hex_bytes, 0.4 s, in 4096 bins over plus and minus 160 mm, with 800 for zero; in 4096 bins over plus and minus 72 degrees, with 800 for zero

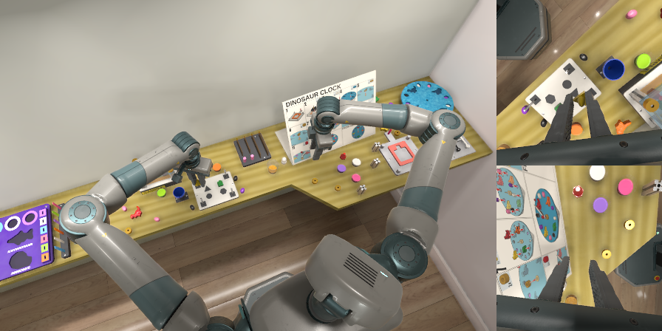R 226 1064 617, 0 100 0, 11 0 -99, 37. L -216 1078 501, 0 100 0, -97 0 23, 22. Base. Camera 2041, -3 88 47, 100 3 0

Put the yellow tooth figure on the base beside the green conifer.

C587218E37FA807860B5E7AD7A7A517FE7FB7DBFFF800800800
